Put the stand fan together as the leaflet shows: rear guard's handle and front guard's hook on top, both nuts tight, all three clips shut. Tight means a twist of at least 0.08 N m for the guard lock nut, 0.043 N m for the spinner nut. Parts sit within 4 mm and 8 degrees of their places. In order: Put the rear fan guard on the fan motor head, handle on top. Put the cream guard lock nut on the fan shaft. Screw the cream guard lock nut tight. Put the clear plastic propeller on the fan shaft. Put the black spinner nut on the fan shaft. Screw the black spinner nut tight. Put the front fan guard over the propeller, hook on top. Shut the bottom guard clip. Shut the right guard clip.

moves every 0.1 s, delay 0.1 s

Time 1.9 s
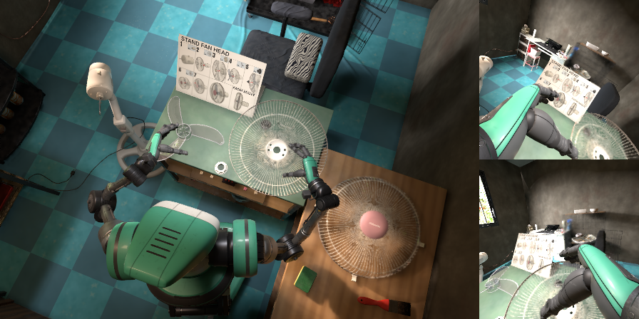C574 R552796336434563541522464591096t515488623i521606624m504606625r487607622l472604602e556846255 L448784353582548531535500407096t515512623i521394624m504394625r487393622l472396602e363825300

hold
R500503500e503501495 L500504500e505508501
R500511501e506506489 L500512501499500500500e513522504
R500521502499500500500e507513488 L500521502e518535507
R500526502e505519490 L500526502e519540508
R500525501e502522494 L500526501e519540509
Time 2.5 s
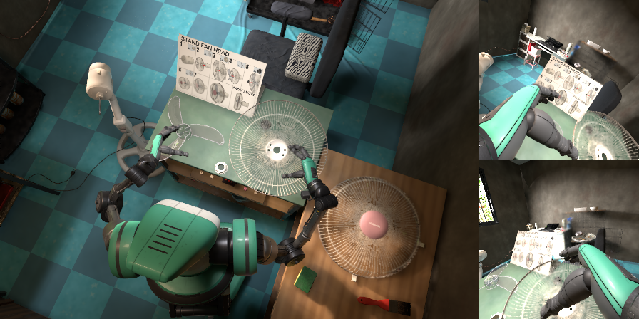C574 R552803336434564540522465591096t515488623i521606624m504606625r487607622l472604602e558849251 L448790353582549530535499406096t515512623i521394624m504394625r487393622l472396602e368833301

R500521499e502522497 L500521500e521536512
R500514498e505520502 L501514499e539538518
R500505498501500500500e506512503 Le538527515
R500499499 L501501500
hold
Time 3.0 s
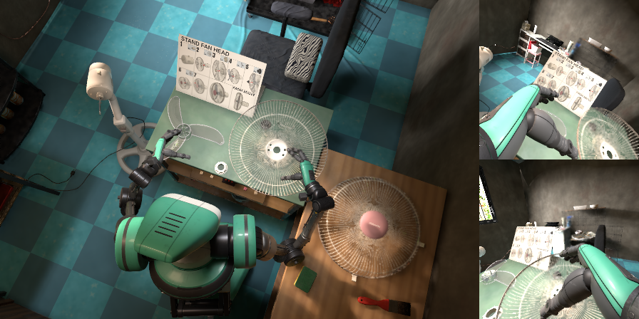C574 R552811337434563541522464591096t515488623i521606624m504606625r487607622l472604602e560859250 L448799354582548531536499407096t515512623i521394624m504394625r487393622l472396602e383853308

R499500498
hold
hold
B502504493
B507513479
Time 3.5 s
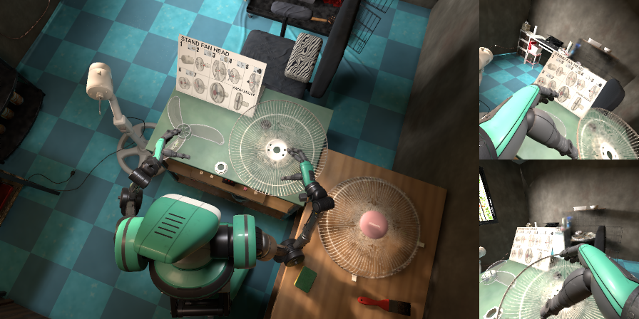C574 R552810336434563541522464591096t515488623i521606624m504606625r487607622l472604602e560859250 L448799353582548531536499407096t515512623i521394624m504394625r487393622l472396602e383853308

B512523463
B517531449
B521538439
B524541432
B524541431
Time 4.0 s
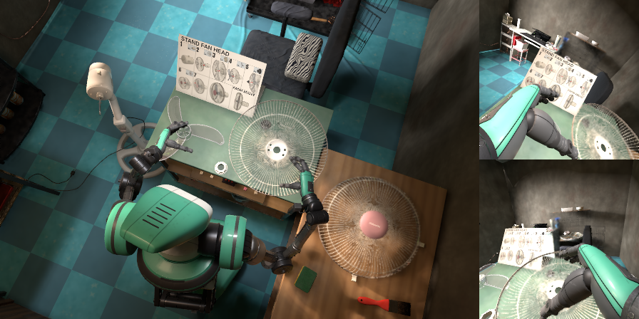C574 R553810327442563552537464586096t515488623i521606624m504606625r487607622l472604602e548859242 L453798362586548516519499402096t515512623i521394624m504394625r487393622l472396602e381853325

B522539435
B519534444
B514526457
B509516473
hold
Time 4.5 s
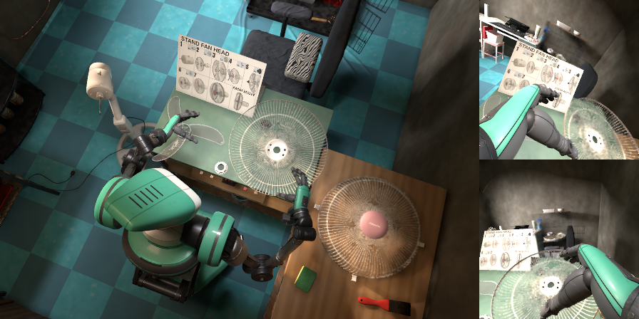C574 R551810317454563562554464576096t515488623i521606624m504606625r487607622l472604602e528859234 L461799371588548498499499400096t515512623i521394624m504394625r487393622l472396602e384853351

hold
hold
hold
hold
hold
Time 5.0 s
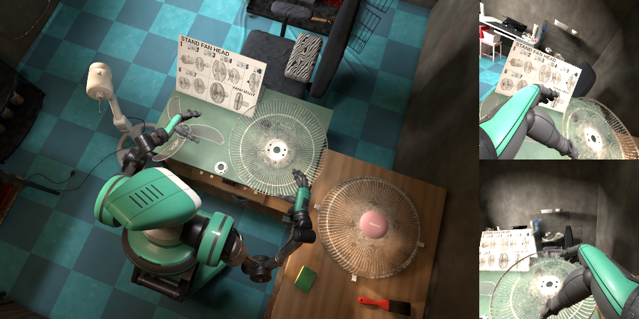C574 R552810316454563563554464576096t515488623i521606624m504606625r487607622l472604602e527859233 L462799371587548498498499400096t515512623i521394624m504394625r487393622l472396602e385853353

hold
hold
L502500498501502501500
L510501495504507504500
L523503488510515510500
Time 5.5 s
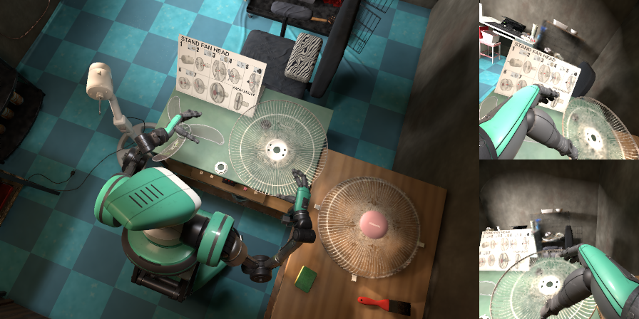C574 R552810316454563563554464576096t515488623i521606624m504606625r487607622l472604602e527859233 L462799371587550496496500400096t515512623i521394624m504394625r487393622l472396602e384853353

L535506480516523516500e503480516
L542511475521530520500e503473520
L544518472524536522500e503469522
L541525473525538523500e503466521
L535530479525538522500e502463520
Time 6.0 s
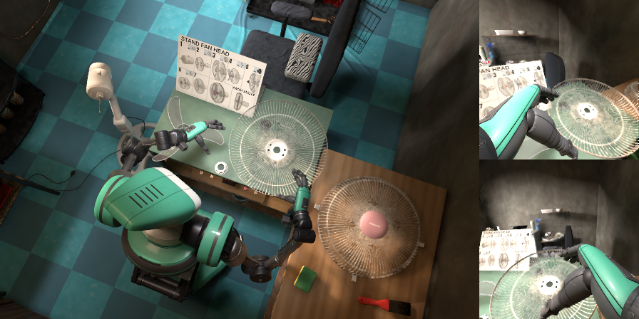C574 R552810316454563563554464576096t515488623i521606624m504606625r487607622l472604602e526859233 L481807358558579481444522420096t515512623i521394624m504394625r487393622l472396602e387842361

L527531486523535520500e500462517
L519531495519530517500e499464514
L513526502515525514500e498468510
L508521506511518510500e498475507
L505513506508512506500e498483504
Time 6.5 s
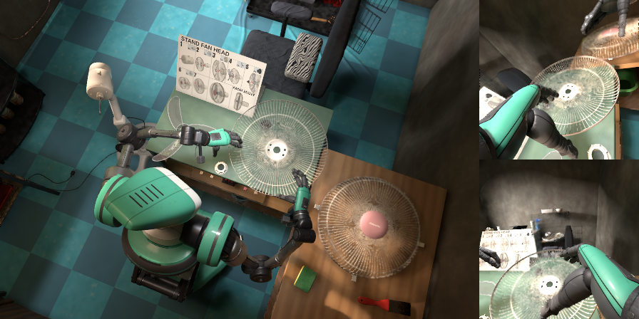C574 R552810316454563563554464576096t515488623i521606624m504606625r487607622l472604602e527859233 L491823355519598491406515471096t515512623i521394624m504394625r487393622l472396602e388823370

Le499492502
L500501501501502500500
hold
L500500500500500500500
hold
R498493501503499505500t500505501i500495501m500495500r500495500l500497502 L500500500t500495501i500505501m500505500r500505500l500503502
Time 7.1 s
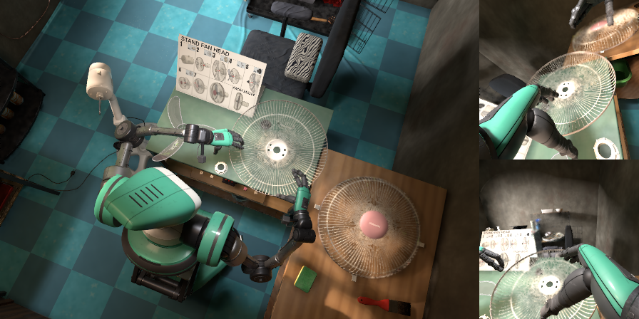C574 R552810316454563563554464576096t515488623i521606624m504606625r487607622l472604602e527859233 L492826357515599494403513479096t515512623i521394624m504394625r487393622l472396602e387818371

R493478503510497515500t500510501i500490501m500489500r500489500l500492504 L499501500t500490501i500510501m500511500r500511500l500508504
R489467504515495523500t500511501i500488501m500488500r500488500l500491504 L499502500t500489501i500512501m500512500r500512500l500509504
R489463504516495527500t500513500i500488500m500488500r500488500l501492504 L500502500t500487500i500512500m500512500r500512500l501508504
R491463502515494528500t500512500i500489500m500488500r500488500l501494503 L500502500t500488500i500511500m500512500r500512500l501506503
R492463500514493528500t500512500i500489500m500488500r500488500l500490502 L500502500t500488500i500511500m500512500r500512500l500510502
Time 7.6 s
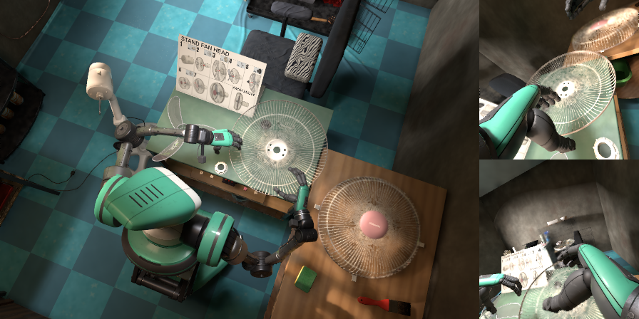C574 R547797318436535569560468573076t515501624i521592626m504593625r488593622l472595607e527861239 L492826357515599494403513479076t515499625i521408626m504407625r488407622l472405607e387819371

R494464500513492528500t500506500i500495500m500493500r500494500 L500502500t500498500i500501500m500504500r500506500
R497465499512491529500t500509500i500497500m500499500r500496500l500493500 L500502500t500491500i500503500m500501500r500505500l500507500
R500466498511490529500t500499500m500498500l500499500 L500502500t499500500m500502500r500502500l500501500
R503468497510490529500t500503500i500496500m500496500r500496500l500496500 L500502500t500497500i500504500m500505500r500504500l500504500
R504469497509490528500t500510499i500494500l500497500 L500502500t500498500i500505500m500505500
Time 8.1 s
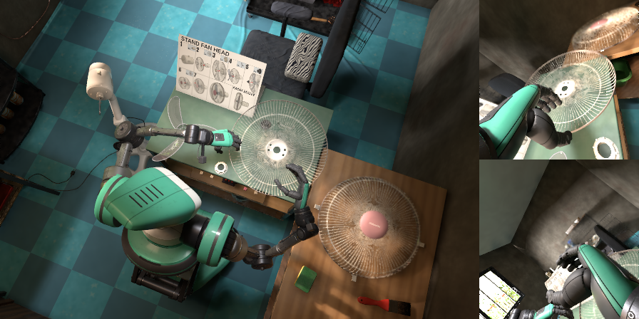C574 R544776318422481560562484576053t515514624i521582626m504582625r488581622l472583609e528863246 L492828357515599494403513479054t515486625i521418626m504417625r488419622l473416609e387819371

R506471498508489528500t500501500i500499500m500499500r500499500l500499500 L500502500t501489499i500505500m500502500
R508473499508488529500t500505500i500496500m500497500r500499500l500499500 L499502500t500499500i500502500m500502500
R510475499507487529500t500497500i500501500m500499500 L499503500t500501500m500501500
R512477500506487528500t500498500l500499500 L500503500
R514479501506487528500i500501500 L500502499
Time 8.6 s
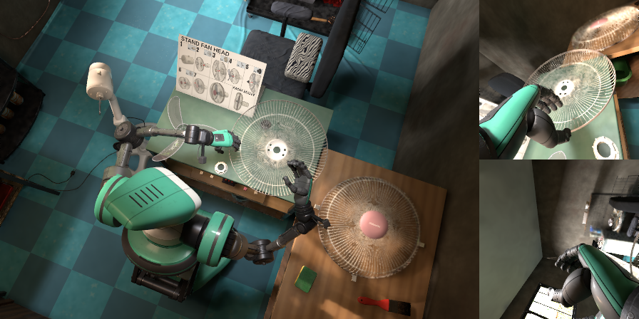C574 R549759316434435538549502587043t515519624i521577626m504577625r488578622l472580609e529863251 L492829357515599494403513479046t515483624i521422626m504422625r488422622l472420609e386820371

R516482503506486529500 L500502499
R517484505505486529500 L500502500
R517486507504486528500 L500502500
R518489508504485528500 L500502500
R519492510504485528500 L500502500
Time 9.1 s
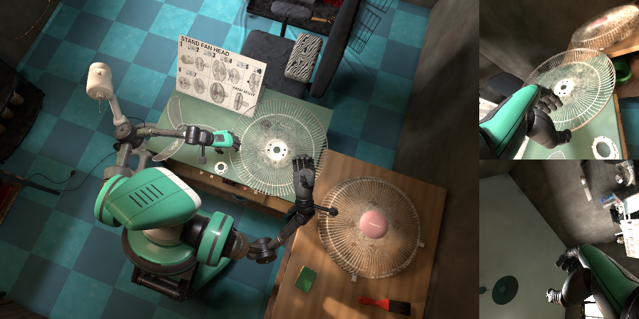C574 R559749318470406518521512597047t515516624i521578626m504578625r488578622l472580609e532861252 L492830357515599494403513479047t515484624i521422626m504422625r488422622l472420609e386821370

R519495513504485528500 L500502500
R519498515503485528500 L500502500
R519500517503484528500 L500502499
R518502519503485528500 L500502499
R518504521503485528500 L500502500
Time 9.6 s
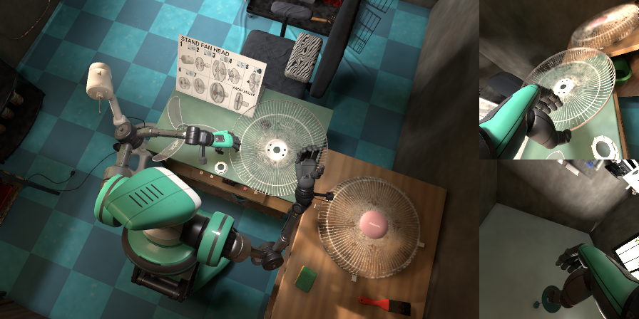C574 R571746324518402509488507599047t515516624i521578626m504578625r488578622l472580609e538854246 L492832357515599494403513479047t515484624i521422626m504422625r488422622l472420609e386821370

R517507523503485528500 L499502500
R517510525502486529500 L499502500
R515513527502486529500 L500502500
R513515528502487529500e513482506 L500502500
R513517529502487529500e511485510 L500503500
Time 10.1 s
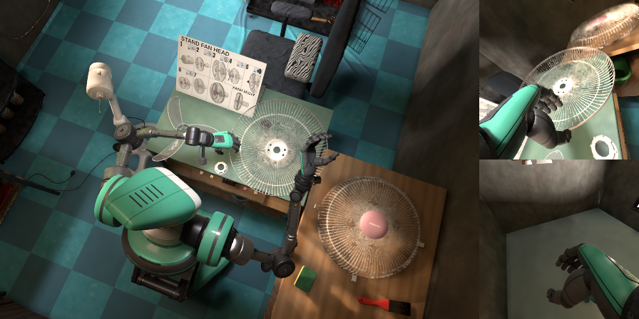C574 R582752337562423514464488593047t515516624i521578626m504578625r488578622l472580609e547841241 L492833357515599494403513479047t515484624i521422626m504422625r488422622l472420609e385822370

R512520530502488529500e511485511
R510522530503489530500 L500502500
R508524530502490531500 L500502500
R506525531502491531500 L500502500
R506527530502493531500 L500502500
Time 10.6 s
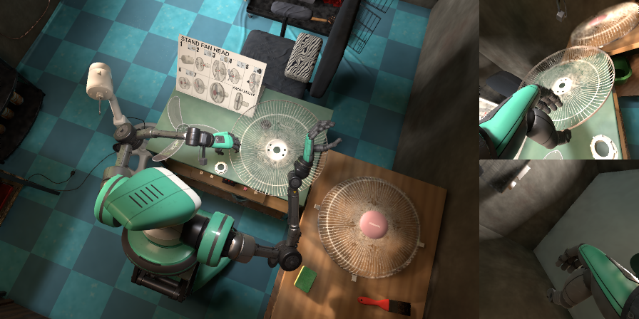C574 R589765353590465527460462584047t515516624i521578626m504578625r488578622l472580609e553834248 L492834357515599494403513479047t515484624i521422626m504422625r488422622l472420609e385823370

R505529529502494531500 L500502500
R504531528503496531500 L500502500
R503533527503498531500 L499502500
R502534526502500532500 L499502500
R502534524502502531500 L500502500
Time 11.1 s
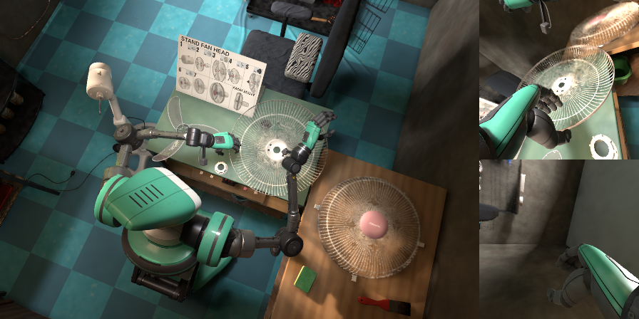C574 R592784369593518533483441579047t515516624i521578626m504578625r488578622l472580609e553835263 L492836357515599494403513479047t515484624i521422626m504422625r488422622l472420609e385823370

R502534521502504531500 L500502500
R502534519502507531500 L500502500
R503534516502510530500 L500502500
R503534513502512528500 L500502499
R504532510502515527500 L500502499
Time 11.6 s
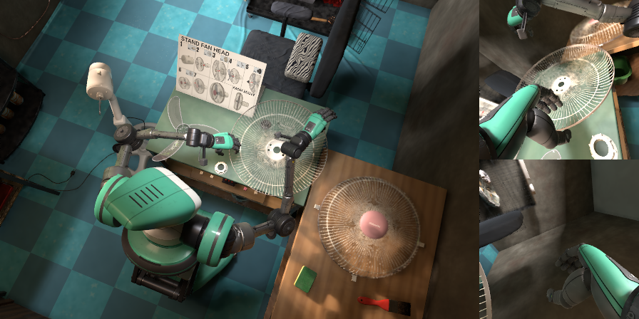C574 R593805379571565526528440575047t515516624i521578626m504578625r488578622l472580609e547840282 L492837357515599494403513479047t515484624i521422626m504422625r488422622l472420609e384824369

R505530507501517526500 L500502500
R506529505501519525500 L500502500
R507526502501522523500 L499502500
R508523500501524520500 L499502500
R509521498500525518500 L500502500
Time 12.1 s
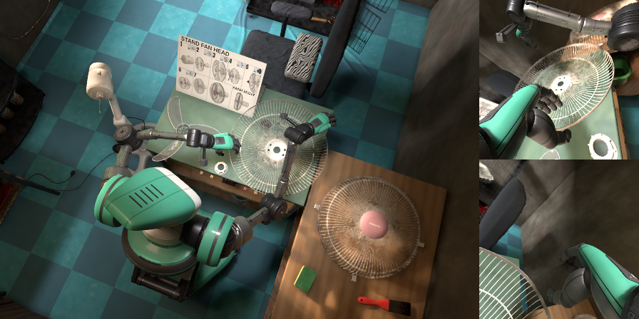C574 R595822382540591510574462556047t515516624i521578626m504578625r488578622l472580609e539838298 L492838357515599494403513479047t515484624i521422626m504422625r488422622l472420609e384825369

R509519496500527517500 L500502499
R507513496500522513500 L500502499
R503506497500512506500
hold
hold
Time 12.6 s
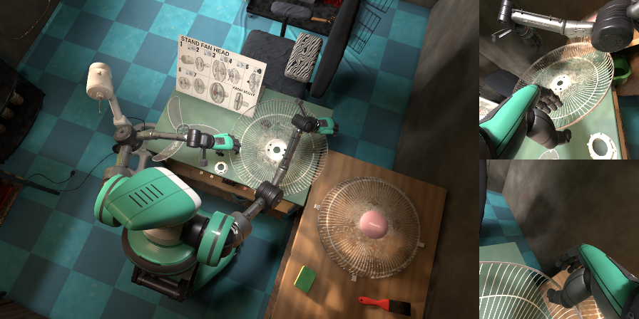C574 R597831380517599499596484521047t515516624i521578626m504578625r488578622l472580609e535831308 L492839357515599494403513479047t515484624i521422626m504422625r488422622l472420609e384825369

hold
R504512501498499500500t500505500i500494500m500495500r500495500l500495500 L502511499499499501500t500495500i500506500m500505500r500505500l500506500
R508524501497499501500 L504522498498498501500
R510529500497499501500t500505500i500494500m500495500r500495500l500495500 L506526498497499501500t500495500i500506500m500505500r500505500l500506500
R509525499498499501500t500504500i500494500m500495500r500495500l500495500 L505523499498499501500t500496500i500506500m500505500r500505500l500506500
